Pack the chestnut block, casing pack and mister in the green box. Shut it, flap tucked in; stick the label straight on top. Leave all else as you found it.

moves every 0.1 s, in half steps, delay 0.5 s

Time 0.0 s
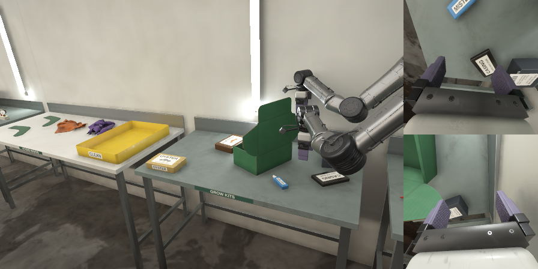C521 R628623616500600500552500586094e662606548 L601642519500600500552500586094e598602437

hold
R500498500 L500498500
R500490500e500490500 L500490500e500490500
R500480500e500478500 L500480500e500478500
R500470500e500468500 L500470500e500468500
R500462500e500462500 L500462500e500462500
R500454500e499458502 L500454500e500458500
R500446500e497454503 L500448500e498456501
R500452500e498456501 L500452500e498456499
R498456499e500458500 L500456500e500458500
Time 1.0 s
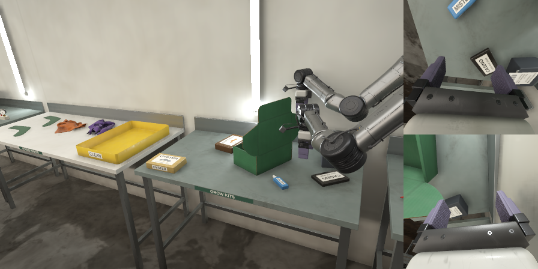C521 R628620616500600500552500586094e662602547 L601639519500600500552500586094e598598437

R500460500e500458500 L500458500e500458500
R500458500e500458500 L500458500e500458500
R500460500e500460500 L500462500e500460500
R500460500e500460500 L500460500e500460500
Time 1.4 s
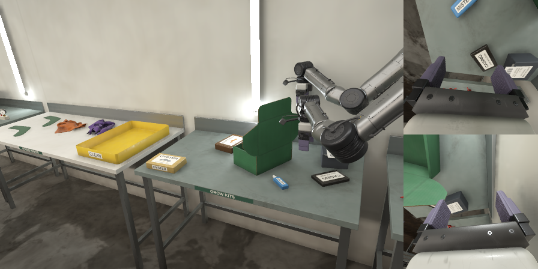C521 R628609616500600500552500586094e662592548 L601629519500600500552500586094e597589437

R500462500e500460500 L500460500e500460500
R500462500e500460500 L500462500e500460500
R500460500e500460500 L500462500e500460500
R500460500e500460500 L500462500e502460501
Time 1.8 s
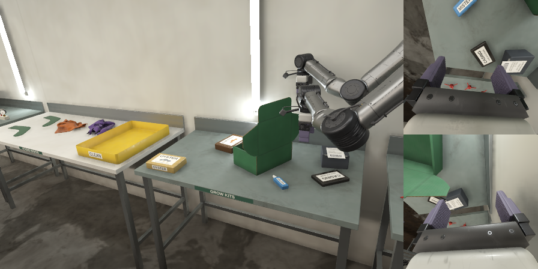C521 R628600616500600500552500586094e662583548 L600619519500600500552500586094e597580437

R500460500e500460500 L500460500e502460501
R500460500e500460500 L500458500e500460500
R500460500e500460500 L500458500e500460500
R500460500e500460500 L500460500e500460500
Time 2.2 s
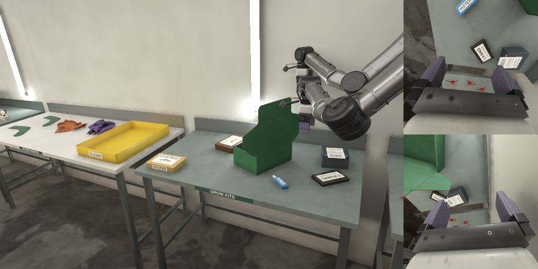C521 R628592616500600500552500586094e662574548 L601611519500600500552500586094e597571437

R500462500e500460500 L500462500e500460500
R500462500e500460500 L500462500e500460500
R500460500e500460500 L500460500e500460500
R500460500e500460500 L500460500e500460500
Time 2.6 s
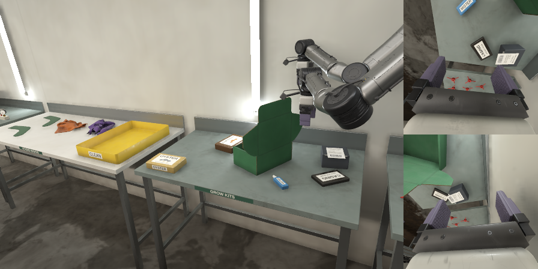C521 R628583616500600500552500586094e662565548 L600602519500600500552500586094e597562437

R500460500e500460500 L500460500e500460500
R500464500e502460499 L500464500e502460501
R500474500e503464497 L500474500e502464499
R500484500e502478499 L502486501e502478499
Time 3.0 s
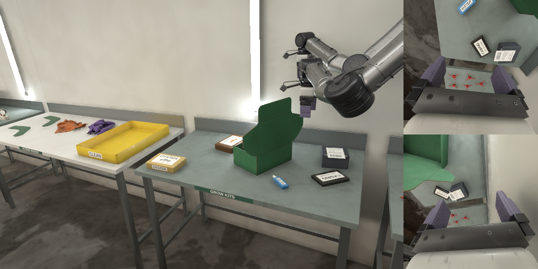C521 R628574616500600500552500586094e662557548 L601593519500600500552500586094e597553437

Re500492500 L501494498
hold
hold
R500498500
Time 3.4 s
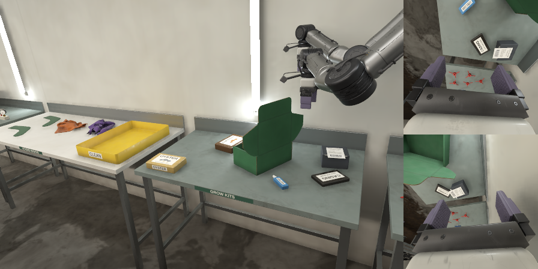C521 R628566616500600500552500586094e662548548 L600585519500600500552500586094e598545437

hold
hold
B501500502
B503500505
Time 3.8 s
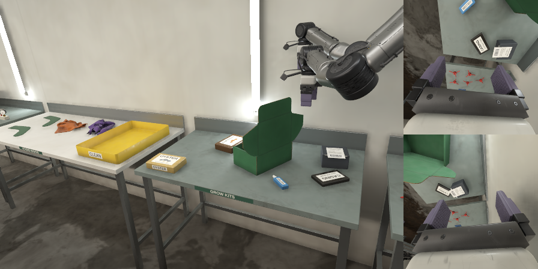C521 R628565616500600500552500586094e662547548 L601584519500600500552500586094e598544437

B506500510
B509500514
B511500517
B514500521
B517500525
B520499529
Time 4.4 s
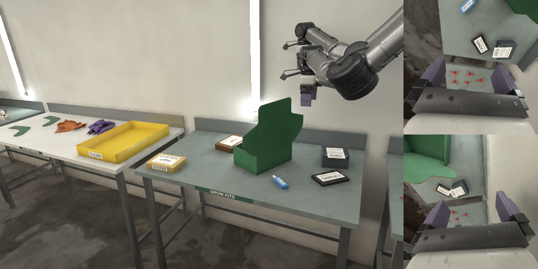C521 R626565615500600500551500586094e660547547 L600584518500600500551500586094e597544436

B522498533
B525498536
B529497539
B532495543
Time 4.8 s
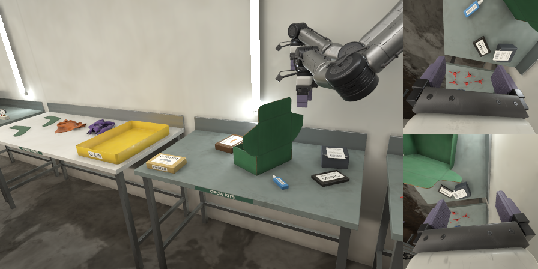C521 R614565613500600500546500589094e651547547 L593584515500600500546500589094e595544432

B535494546
B539492549
B542490551
B545487554
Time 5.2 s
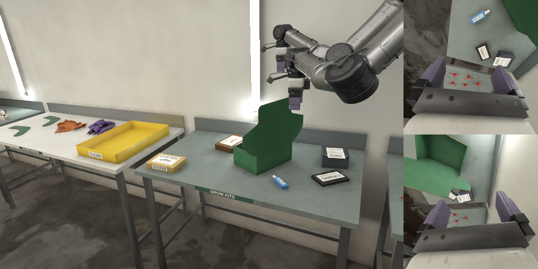C521 R592565609500600500536500593094e635547547 L582584508500600500536500593094e592544427

B548484557
B550481559
B552477561
L499500502 B554474563
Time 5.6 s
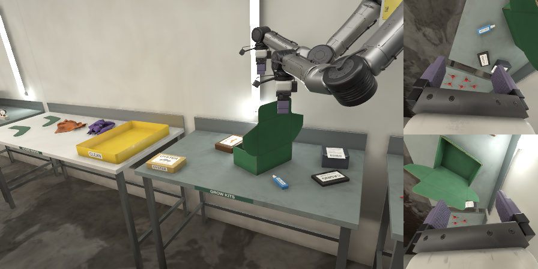C521 R562565601500600500523500597094e613547547 L566584501500600500523500597094e588544422

B556470565
B557465567
B557461568
B557457569
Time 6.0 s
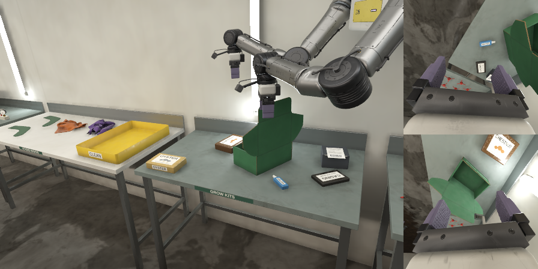C521 R526564591500600500505500600094e585547547 L548584492500600500505500600094e583544419

B556453570
B554450571
B551446571
B549443572
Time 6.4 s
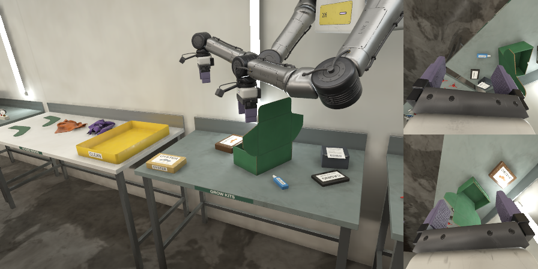C521 R488565577500600500485500599094e554547546 L529584485500600500485500599094e578544421

B546440572
B542438571
B538437571
B534436570
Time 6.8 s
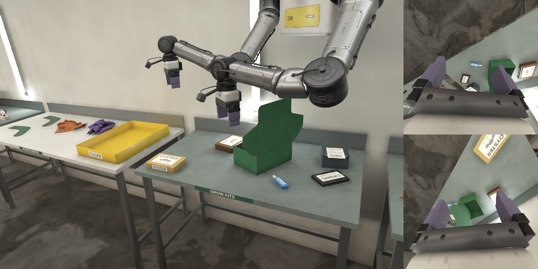C521 R453564561500600500465500593094e524547546 L512584479500600500465500594094e574544428

B530436569
B526436569
B521437568
B517438566
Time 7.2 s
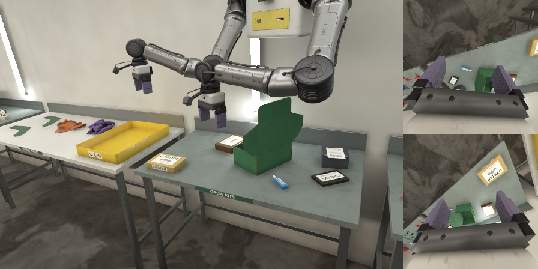C521 R423565544500600500445500584094e497547545 L499584477500600500445500584094e571544441

B514441564
B510444562
B506447560
B504450558
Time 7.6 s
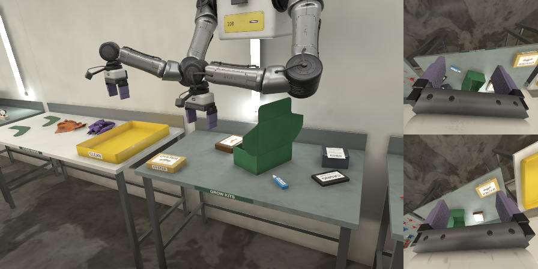C521 R403564527500600500429500570094e475547544 L491584478500600500429500570094e569544458

B502453556
B499457553
B497461550
B497465547
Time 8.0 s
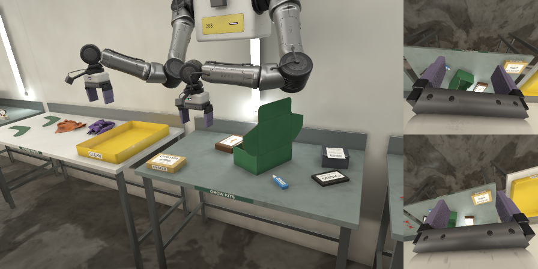C521 R392564512500600500416500555094e460547544 L487584481500600500416500555094e569544477

B496468544
B495471541
B495474537
B495478534
